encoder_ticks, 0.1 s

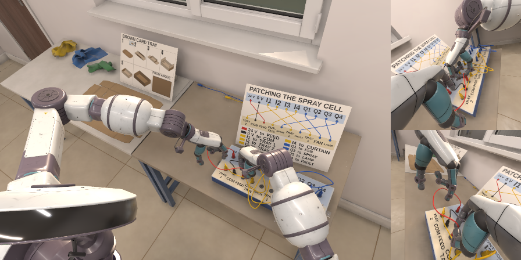R joints 65 39 -43 111 63 -72 10, 655 -57 94, -18 15 -97, 71 70 -2, 0, tips 24 45 134, 28 66 136, 9 55 79. L joints 114 53 -100 121 67 -43 33, 621 65 146, -9 -9 -99, -71 71 0, 49, tips 21 -10 153, 21 -105 155, 8 -54 93. Torso joints 423. Base. Camera 165 -299 1084, 46 43 -78, 54 -83 -14
2790,2488,1559,3314,2761,1234,2157,0,24,45,134,28,66,136,9,55,79,3340,2656,907,3429,2814,1555,2425,49,21,-10,153,21,-105,155,8,-54,93,423,0,0,2048

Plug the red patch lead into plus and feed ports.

2788,2488,1559,3315,2760,1235,2157,0,24,52,131,29,60,133,9,55,79,3340,2656,907,3429,2814,1556,2425,49,21,-10,153,21,-105,155,8,-54,93,423,0,0,2048
